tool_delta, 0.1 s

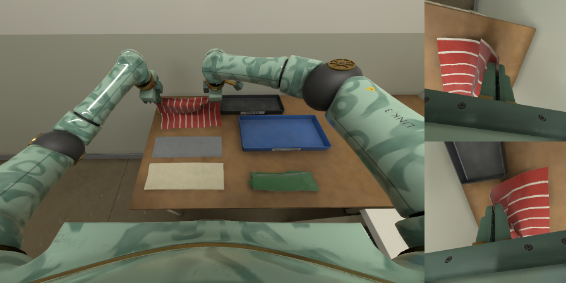R 13 432 496, 1 92 39, 1 39 -92, 3. L -236 432 491, 0 93 38, 0 -38 93, 3. Base. Head 0 58. Camera 546, 0 85 53, 100 0 0

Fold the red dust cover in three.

R500495513503501500497 L500502512497501500497 B500500500 E500500
